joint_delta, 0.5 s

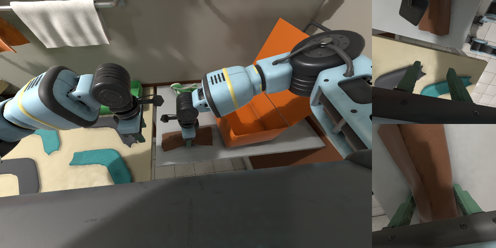R joints 120 13 -119 101 88 -62 -5, 439 -38 798, 1 -1 -100, 100 4 1, 69. L joints 99 36 -75 121 81 -101 -6, 409 127 919, 1 0 -100, -100 -2 -1, 50. Torso joints 415. Base. Head -6 57. Camera 179 -7 1308, 54 -5 -84, -10 -99 0

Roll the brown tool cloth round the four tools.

R500500500500500500500493 B500500500
